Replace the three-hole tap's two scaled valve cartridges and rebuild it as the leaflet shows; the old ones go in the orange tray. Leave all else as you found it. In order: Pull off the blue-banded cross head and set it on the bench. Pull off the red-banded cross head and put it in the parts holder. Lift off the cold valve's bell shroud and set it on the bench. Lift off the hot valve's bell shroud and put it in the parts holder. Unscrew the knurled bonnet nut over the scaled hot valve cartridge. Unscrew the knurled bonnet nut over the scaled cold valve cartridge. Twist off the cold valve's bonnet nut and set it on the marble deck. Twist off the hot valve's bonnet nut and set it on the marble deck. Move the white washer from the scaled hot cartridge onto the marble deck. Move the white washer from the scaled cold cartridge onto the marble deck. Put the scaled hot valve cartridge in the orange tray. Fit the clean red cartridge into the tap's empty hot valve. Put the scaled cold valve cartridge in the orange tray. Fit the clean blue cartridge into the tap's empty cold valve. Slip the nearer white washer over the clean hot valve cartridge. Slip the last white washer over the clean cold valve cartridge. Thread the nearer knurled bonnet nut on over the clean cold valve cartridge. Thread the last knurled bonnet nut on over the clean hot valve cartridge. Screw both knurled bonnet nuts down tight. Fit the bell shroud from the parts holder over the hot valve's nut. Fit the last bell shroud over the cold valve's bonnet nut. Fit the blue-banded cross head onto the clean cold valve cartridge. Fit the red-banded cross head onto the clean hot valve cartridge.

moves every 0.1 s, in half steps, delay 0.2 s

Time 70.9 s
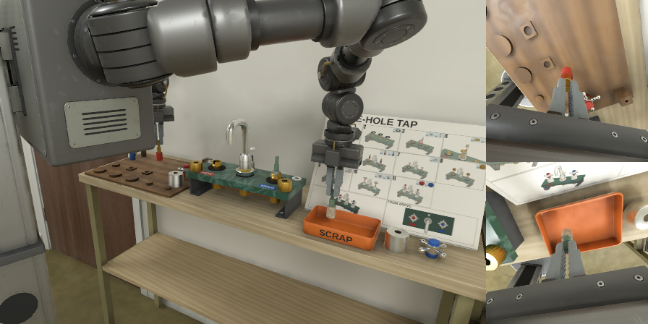C518 R553589447500600500587500451007e551486395 L430581540500600501597500526007e379487567

R500518500 L602466425499550502500
R500516500 L601466426500548500500
R500514500 L602466425498548499500
R500512500 L600466425498548499500e605470443
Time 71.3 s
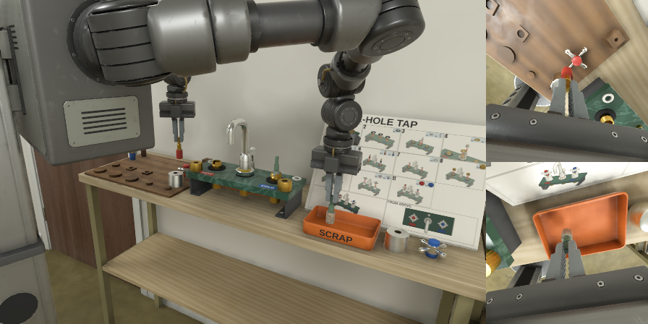C518 R553592447500600500587500451007e551489396 L449574526499600500600501495007e406480561

R500510500 L594466428500546500500
R498508499 L585468436501540498500
R498506499 L570476447500532497500
R498504499 L553484461498526499500
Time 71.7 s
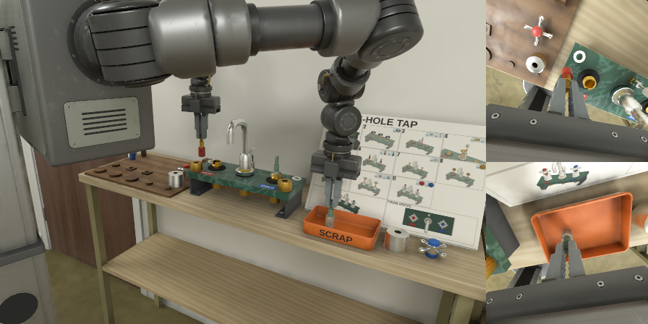C518 R553594447500600500587500451007e551490396 L469568511499600501593501463007e427475548

R500502500 L532496478500516500500
R499502502500500500523 L516506490500508500500
L505508497
hold
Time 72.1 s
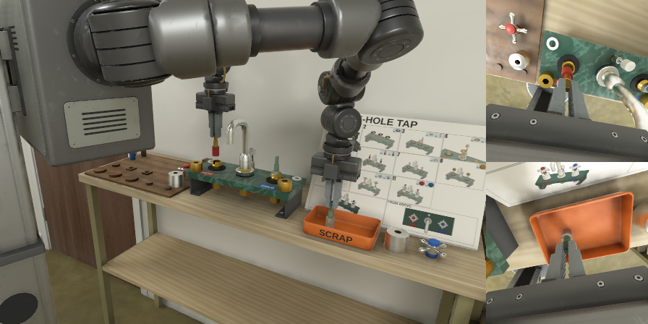C518 R553595447500600500587500451007e551491397 L477566506500600500587501451007e434474542

hold
hold
L498500499
hold
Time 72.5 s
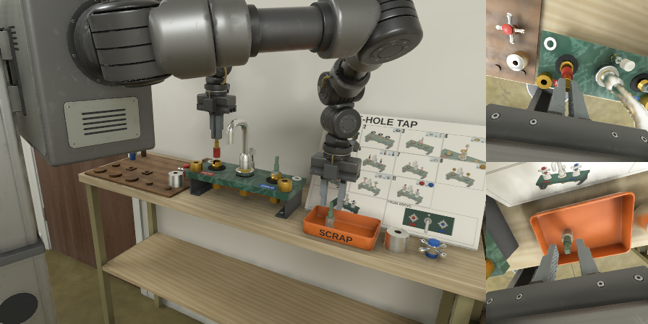C518 R553595447500600500587500451030e551491397 L477567506500600500587500451007e434475542

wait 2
R500482500 L500502500
R497464503 L500506500
R483448517 L500510500
R464440535 L499514502
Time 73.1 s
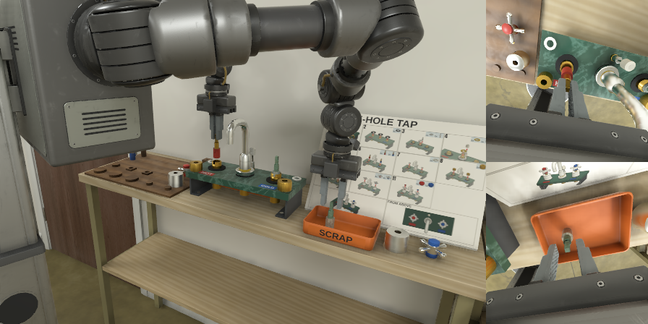C518 R553590448500600500587500451030e551489396 L477568506500600500587500451007e435475543

R442438561500500500500 L499514502
R428440577e471458570 L499512502
R418440585 L499512502
R417442584 L499512502
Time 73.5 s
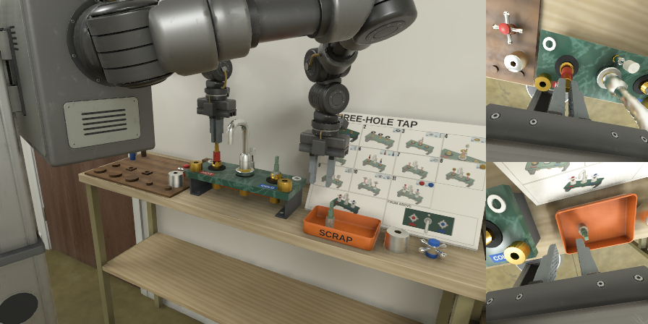C518 R542579458500600500587500451030e548481405 L477570505500600500587500451007e435477543

R423448576 L498512499
R433456569 L501512498
R448472553 L500512500
R462492541 L500512500
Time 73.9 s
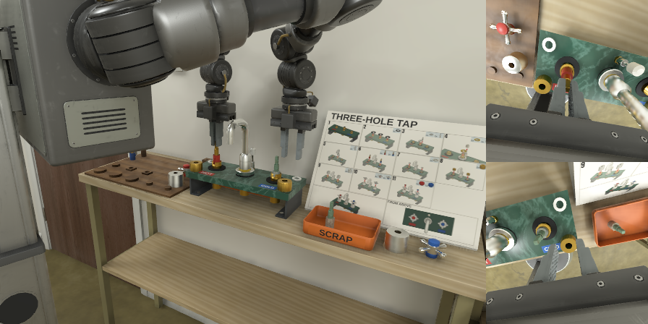C518 R526568475500600500587500451030e539475420 L477573506500600500587500451007e436479543

R478522523 L500512500
R489546509 L501510498
R499548502 L501508498
R501534498500500500470 L501506498
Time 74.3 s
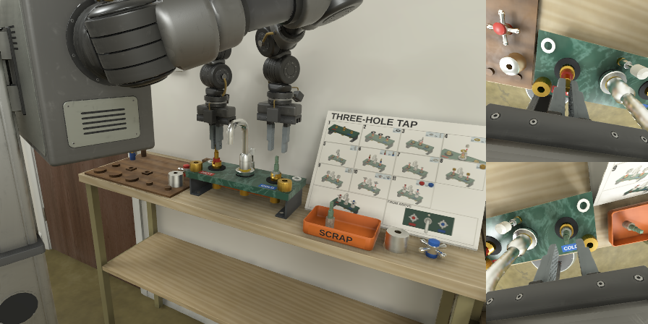C518 R521572480500600500587500451030e536477427 L477576506500600500587500451007e436481543

R500516500
hold
hold
hold
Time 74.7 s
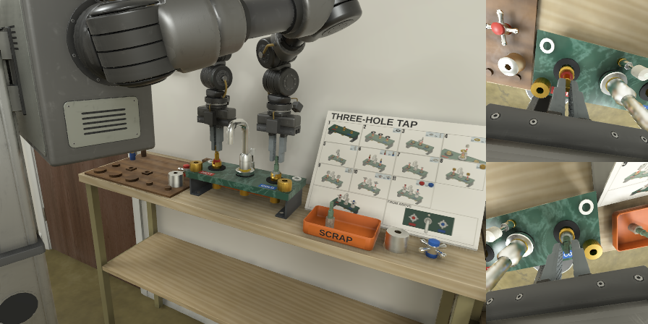C518 R521576481500600500587500451007e536481428 L477576506500600500587500451007e436482543

hold
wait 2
L498502499500500500523
hold
L500502500
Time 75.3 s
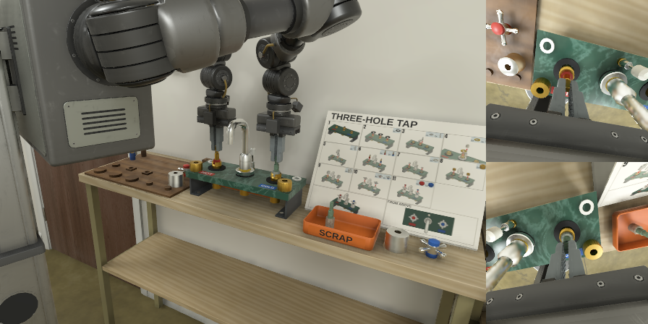C518 R521576481500600500587500451007e536481427 L477576506500600500587500451011e436482543

hold
R500494500 L500490500
R500482500 L498474499e494474498
R500464500e497468492 L492462506501498498500
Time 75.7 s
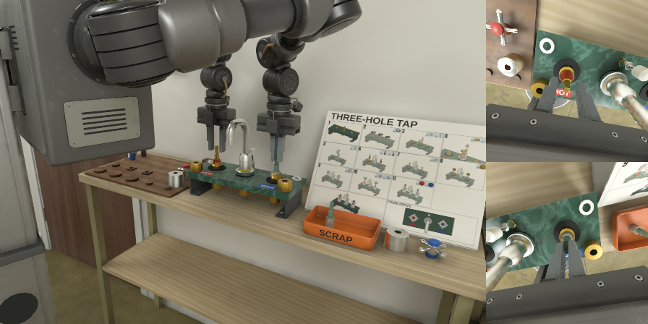C518 R521576481500600500587500451007e536480427 L477576506500600500587500451030e436481543

R500448497 L480462514501494498500
R505442494 L458474533501488498500
R513452488 L432496554505480497500
R529472475500500500500 L412516571508474497500
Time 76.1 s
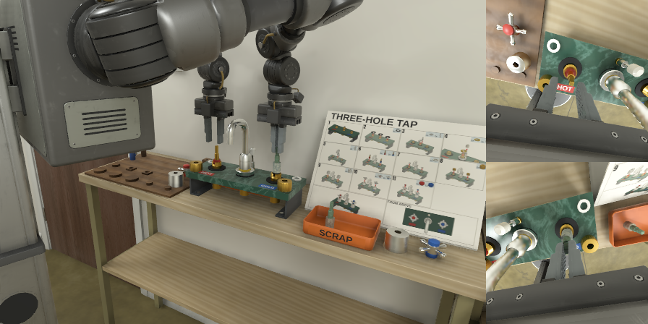C518 R521567480500600500587500451007e535473425 L473569509501600501589500455030e431475546

R545496460 L402522579508470497500
R561514445 L399522579507470498500e404512552
R570522434 L399522579508470499500e401510547
R577524429 L398522581510470501500e397514543
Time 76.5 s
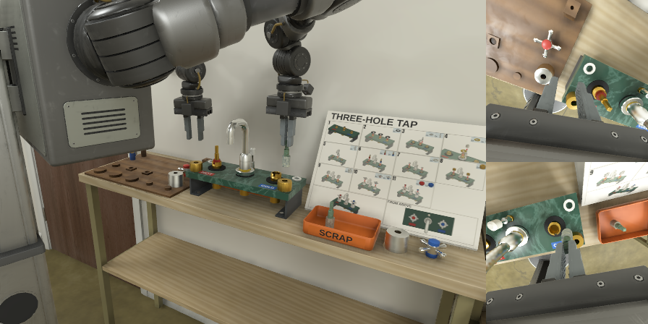C518 R530564473500600500587500451007e540472416 L453573525503600507596499474030e413478558

R577522429 L398522581510470501500e395520536
R576522431 L398522581508470499500e387520529
R576522431 L397522582508470499500
R575522432 L398522581510470501500
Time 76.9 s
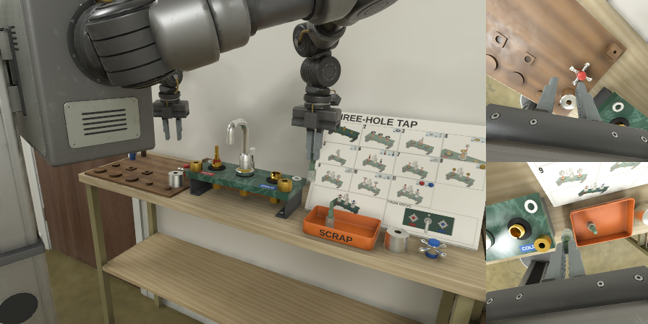C518 R546569458500600500587500451007e547475402 L432578542501599514600500495030e390481565

R573520434 L398522581511468502500
R565522440 L399522579511470502500
R552526452 L405520576509472502500e396522492
R536534468e511532475 L413520570509474502500e408518487
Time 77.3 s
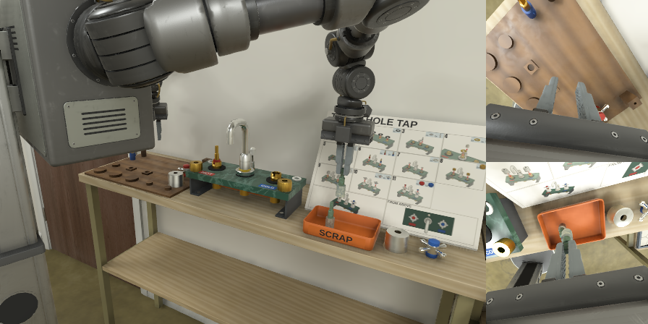C518 R562575443500600500587500451007e551478390 L408583560496598521598500520030e365488567

R519540484 L428514559507478501500e432516486
R508538494 L448510542506484502500
R503528497 L468506528503490503500
R501516498 L483504514502494501500
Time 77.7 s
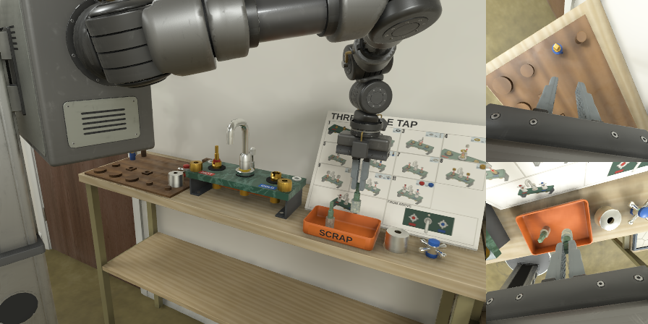C518 R566581440500600500587500451007e552484387 L395585571492597524594500533030e349491565

hold
hold
L500500500
hold
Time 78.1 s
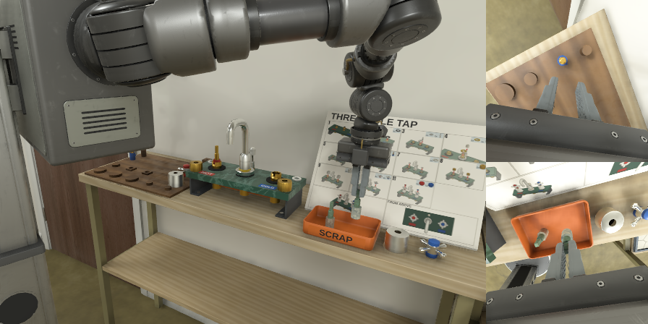C518 R566584440500600500587500451007e552485387 L393586572491597524594500535030e347492564

R500502500 L497500503498490499500
R500506500 L492502509493474496500
R500516500 L484504515487452491500
R498526499 L479506521481430486500
R498532499 L476510524479418482500
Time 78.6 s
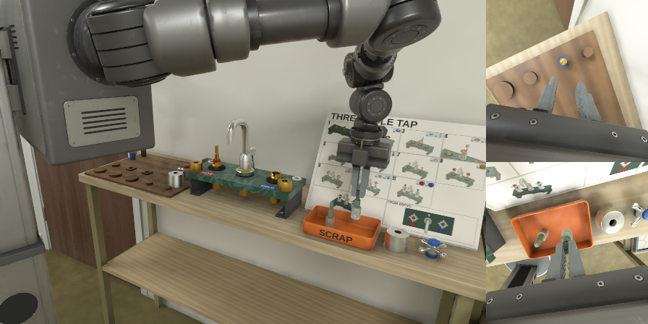C518 R566584440500600500587500451007e553486388 L392586574490598519588500547030e345492564

R500534500 L479514524483414480500
R500532500 L483520517489414482500
R500526500 L489528509496418489500
R500518500 L496528505498434496500
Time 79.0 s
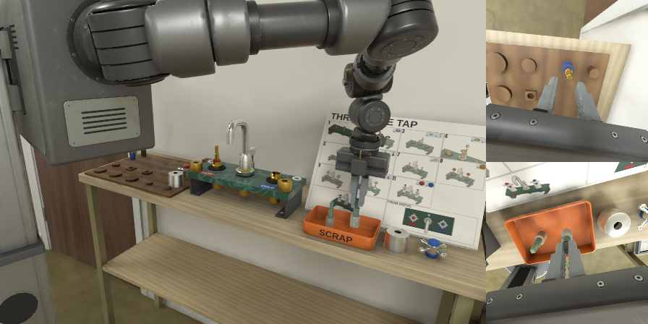C518 R566591440500600500587500451007e553491389 L388589579497600502547500588030e336496561

R501512498 L499522502498454499500
R500506500500500500523 L502512501501474498470
hold
hold
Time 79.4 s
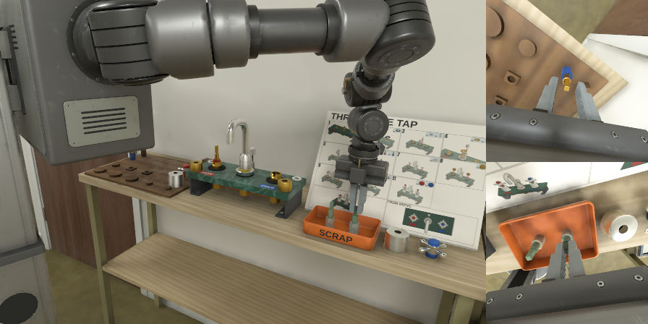C518 R566595440500600500587500451007e553493389 L387594579500600500506500600030e336498560

R500500500
hold
hold
hold
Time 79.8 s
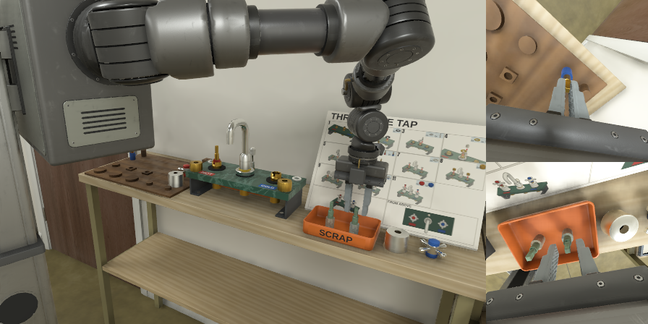C518 R566595440500600500587500451030e553493389 L387594580500600501504499600007e336498560

hold
L504486495500502500500
L514474491500506500500
R501496498 L538468477500516500500
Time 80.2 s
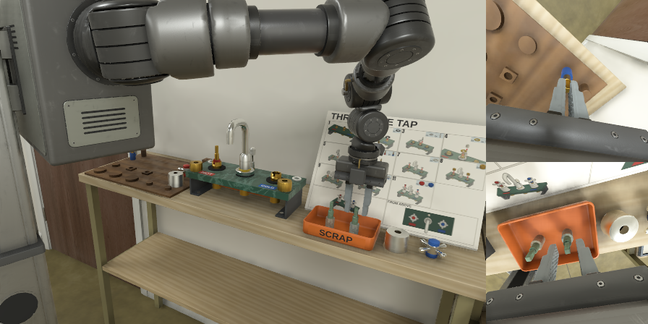C518 R566595440500600500587500451030e553493389 L387593579500600501505499600007e335498560

R501494498 L565470461499526502500
R501494498 L587468448499534502500
R500494500 L602466440500540500500
R500492500500502500500 L606466439500542500500e595470524
